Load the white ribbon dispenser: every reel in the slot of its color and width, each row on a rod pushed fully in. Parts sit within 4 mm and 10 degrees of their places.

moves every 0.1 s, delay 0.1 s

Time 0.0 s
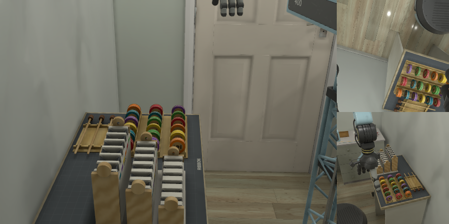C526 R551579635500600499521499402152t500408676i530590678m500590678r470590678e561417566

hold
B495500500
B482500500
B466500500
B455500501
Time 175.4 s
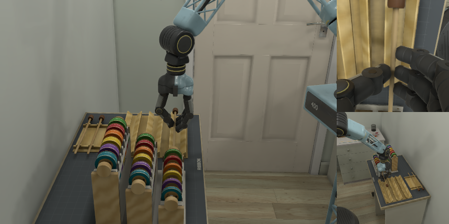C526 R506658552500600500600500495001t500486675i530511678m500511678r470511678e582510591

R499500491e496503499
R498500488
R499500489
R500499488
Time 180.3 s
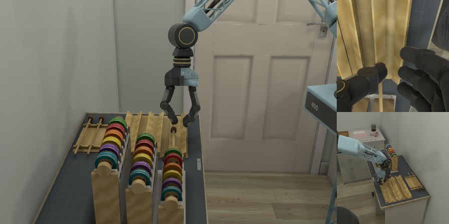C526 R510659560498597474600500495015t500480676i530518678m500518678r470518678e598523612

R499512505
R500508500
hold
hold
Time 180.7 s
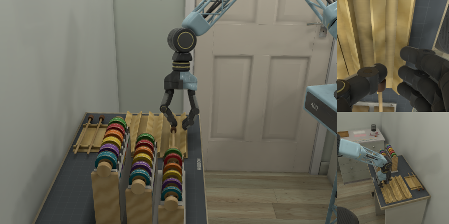C526 R510663563499597474600500495015t500480676i530518678m500518678r470518678e597526615

R500499499
hold
hold
R499502497
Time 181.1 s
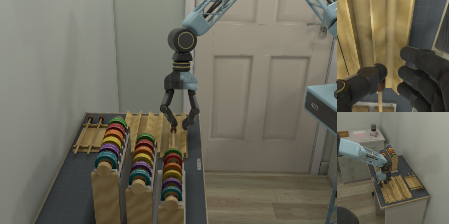C526 R510663562499597474600500495015t500480676i530518678m500518678r470518678e597526614

R499503494
R499501493
R500497494
R501494495
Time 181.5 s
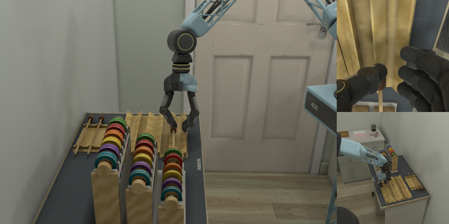C526 R510664561499597474600500495015t500480676i530518678m500518678r470518678e595526614

R501492496t500500499
R501491496
R502491495
R502491495
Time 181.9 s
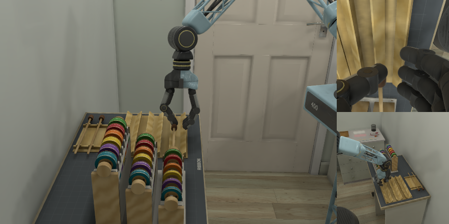C526 R510660560498597475600500495014t500480676i530518678m500518678r470518678e596524613

R501492494
R500495494
Rt500499501
hold
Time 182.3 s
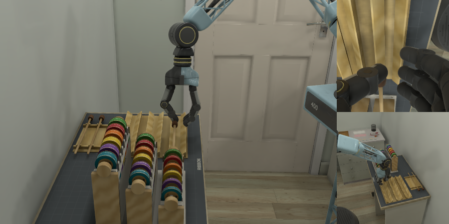C526 R511658560498597475600500494014t500480675i530518678m500518678r470518678e598522612

hold
R501500499
R501500504
R500502508
R500504510
hold
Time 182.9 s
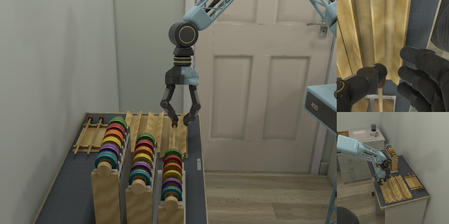C526 R511658561498597474600500495015t500479676i530518678m500518678r470518678e599523613

R500501503
hold
hold
R500500495
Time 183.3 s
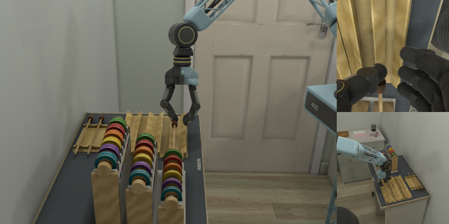C526 R511659563499597474600500495015t500479676i530518678m500518678r470518678e599524614

R500500490
R500499488
R500497489
R500496487t500501500
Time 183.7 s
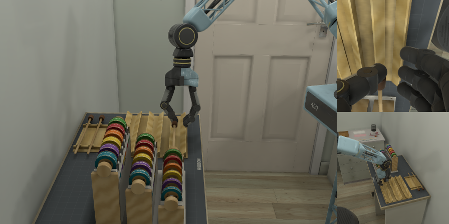C526 R511659560499597474600500495015t500479676i530518678m500518678r470518678e598523613

R499497482
R499498475
R499499471e488499494
R499500470
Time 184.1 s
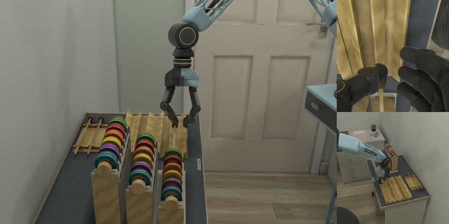C526 R510658555498597475600500494014t500481676i530518678m500518678r470518678e596521610

R499500470t500499500
R499500470
R499500472t500498500
R499500475
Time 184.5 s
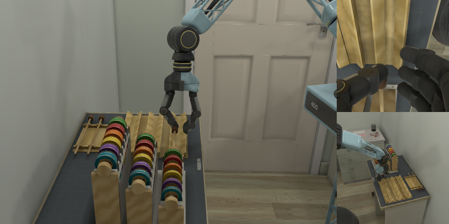C526 R510658547498597475600500494013t500481675i530518678m500518678r470518678e591519606

R499500479
R500500485t500498501
R500500490
hold
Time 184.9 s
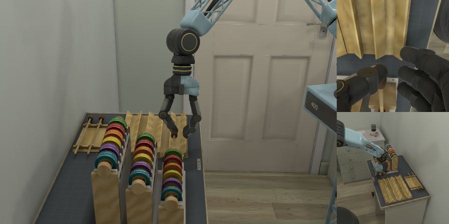C526 R510658539498597475600500494014t500480675i530518678m500518678r470518678e588518604

Rt500498501
R500500493
R500500488
R499500481
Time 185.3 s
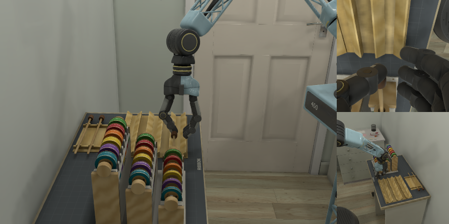C526 R510657539498597475600500494015t500480676i530518678m500518678r470518678e588518603

R499500474t500499501
R499500470
R499500469
R499500468t500499501
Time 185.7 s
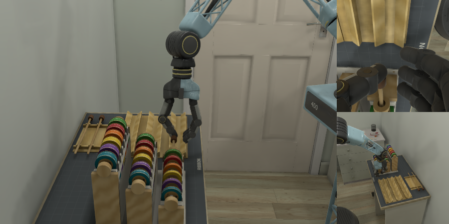C526 R509657531498597475600500494015t500479676i530518678m500518678r470518678e584517600

R499500469
R499500470
R499500474
R499500479
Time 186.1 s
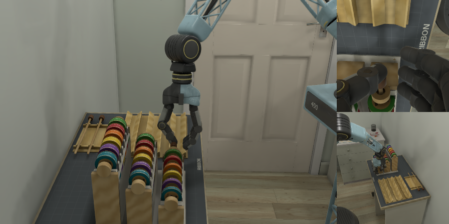C526 R509657521498597475600500494015t500480676i530518678m500518678r470518678e579515594

R500500483
R500500485
R500500488
hold
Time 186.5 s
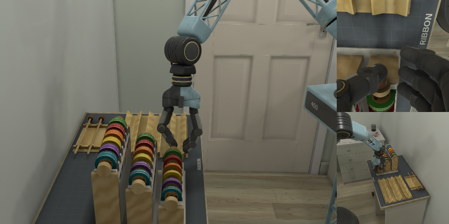C526 R509657517498597475600500494014t500480676i530518678m500518678r470518678e576514591

hold
R500500497
R500500506500498501500
R495500522502498501500
R487500537503499501500
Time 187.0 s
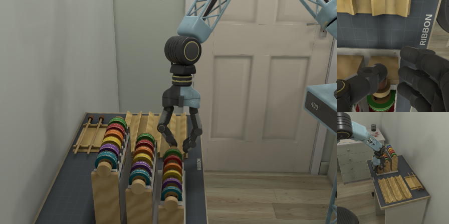C526 R509657518498597475600500494015t500480676i530518678m500518678r470518678e577514592

R473501540504500501500t500500499
R461501535505500501500
R454501531505500502500t500501499
R453501530505500502500
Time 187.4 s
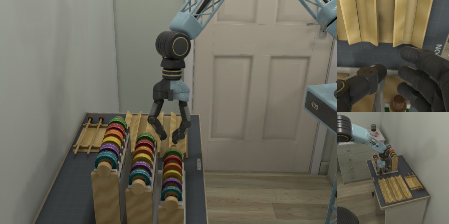C526 R498658533497598480600502495015t500479676i530518678m500518678r470518678e577518595

R453501530505501502500
R452501529505501502500
R452501528506500503500
R453501529506500503500e480518496
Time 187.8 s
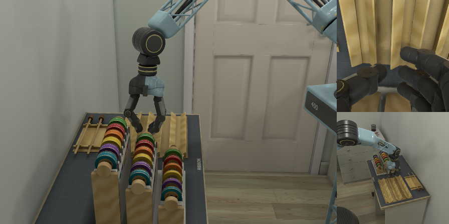C526 R479658546495599486600504495015t500480676i530518678m500518678r470518678e570525596

R453501529505500503500
R453501529505501502500
R453500530506501502500
R453501528506500502500
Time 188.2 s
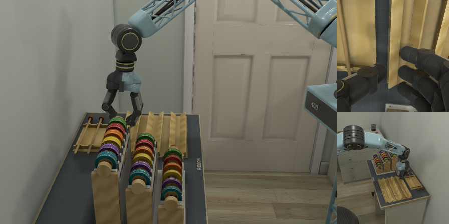C526 R459659559492599493600507495015t500480676i530518678m500518678r470518678e561534594

R456506527505500503500
R462512524504501503500
R475515515503501502500
R487514506
